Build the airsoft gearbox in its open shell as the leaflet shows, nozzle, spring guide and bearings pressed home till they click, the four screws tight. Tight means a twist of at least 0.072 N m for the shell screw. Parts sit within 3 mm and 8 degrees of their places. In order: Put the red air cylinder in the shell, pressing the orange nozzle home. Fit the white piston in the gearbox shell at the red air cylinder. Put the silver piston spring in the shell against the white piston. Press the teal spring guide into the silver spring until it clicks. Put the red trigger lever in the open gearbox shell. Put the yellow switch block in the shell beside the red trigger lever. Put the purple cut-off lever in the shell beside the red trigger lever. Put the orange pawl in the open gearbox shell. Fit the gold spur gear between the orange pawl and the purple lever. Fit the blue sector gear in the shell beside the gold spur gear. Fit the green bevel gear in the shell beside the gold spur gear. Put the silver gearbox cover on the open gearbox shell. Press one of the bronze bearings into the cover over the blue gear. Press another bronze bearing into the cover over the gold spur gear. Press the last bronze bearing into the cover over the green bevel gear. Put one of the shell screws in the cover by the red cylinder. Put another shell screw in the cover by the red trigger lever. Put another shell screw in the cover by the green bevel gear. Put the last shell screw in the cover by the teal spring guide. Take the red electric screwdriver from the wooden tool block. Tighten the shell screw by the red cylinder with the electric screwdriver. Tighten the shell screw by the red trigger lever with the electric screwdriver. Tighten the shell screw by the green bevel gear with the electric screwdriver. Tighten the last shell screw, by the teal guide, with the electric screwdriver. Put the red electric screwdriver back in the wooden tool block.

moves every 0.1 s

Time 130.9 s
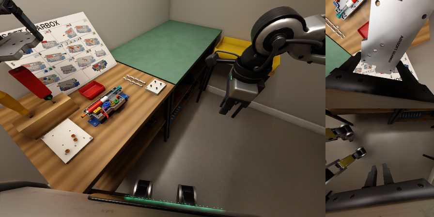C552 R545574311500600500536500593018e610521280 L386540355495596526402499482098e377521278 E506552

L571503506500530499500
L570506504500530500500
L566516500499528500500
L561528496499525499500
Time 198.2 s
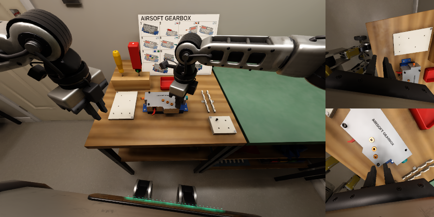C552 R514589329500600500547500588021e579528302 L449574305500600500536500593019e380529285 E506552

R547506489
R558512486
R560513485
R559512486500500500500e544501464
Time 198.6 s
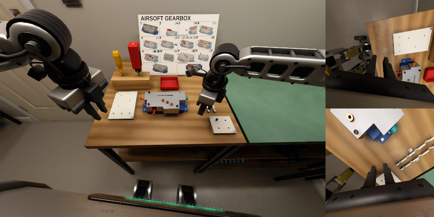C552 R538594323500600500547500588021e599529291 L449574305500600500536500593019e380529285 E506552

R555512487e539499463
R539512491
R522511495
R509507498
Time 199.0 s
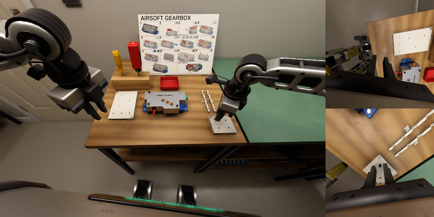C552 R553598320500600500547500588021e610530279 L449573305500600500536500593019e380529285 E506552

hold
hold
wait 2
R500503500
R500507500
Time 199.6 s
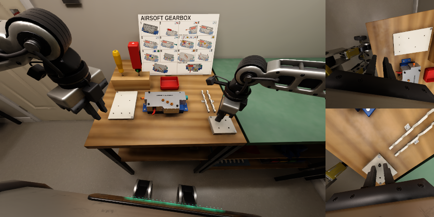C552 R553599320500600500547500588021e611530279 L449573305500600500536500593019e380529285 E506552

R500509500
R500508500
R500505500
hold
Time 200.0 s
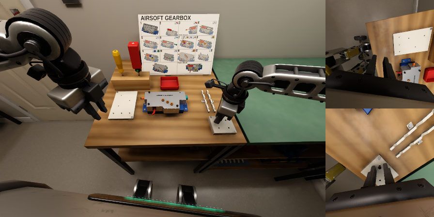C552 R553602320500600500547500588021e610531279 L449573305500600500536500593019e380529285 E506552

hold
R500500500500500500479
hold
hold
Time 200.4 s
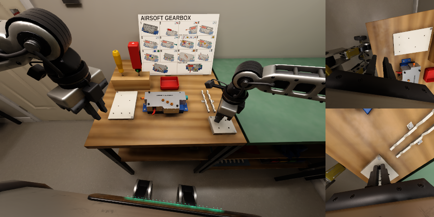C552 R553602320500600500547500588008e610531279 L449573305500600500536500593019e380529285 E506552

hold
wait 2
R500491500
R498482501
R489472509
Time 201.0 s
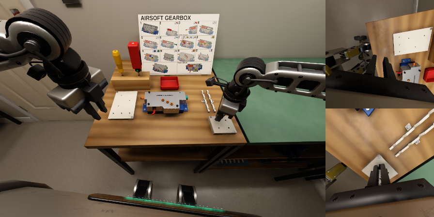C552 R553599320500600500547500588008e611530279 L449573305500600500536500593019e380529285 E506552

R478468518
R466474529
R458485535
R453491538
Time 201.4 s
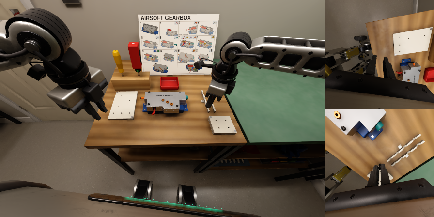C552 R540588331500600499547501588008e599526291 L449573305500600500536500593019e380529285 E506552

R453491538
R454491538
R458493535
R470499525
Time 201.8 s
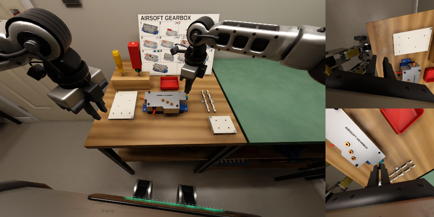C552 R520585346500600499547501588008e577526303 L449573305500600500536500593019e380529285 E506552

R483504515
R494504507
R499502502
hold
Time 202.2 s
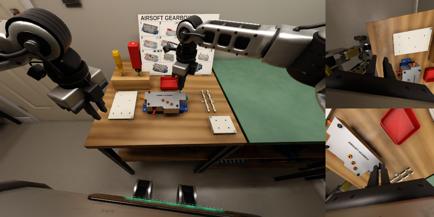C552 R516586350500600500547500588008e571527304 L449573305500600500536500593019e380529285 E506552

hold
hold
R500500500
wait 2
R500502500
R500503500
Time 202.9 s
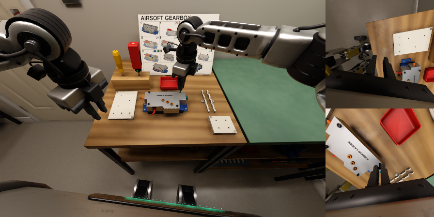C552 R516586350500600500547500588008e572527304 L449573305500600500536500593019e380529285 E506552

R500504499
R500503499
R500504500
R500505500
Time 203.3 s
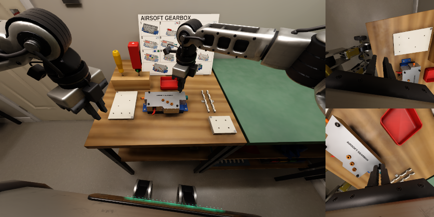C552 R516588350500600500547500588008e572528304 L449573305500600500536500593019e380529285 E506552

hold
R500501500
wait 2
R500503500
R500507500
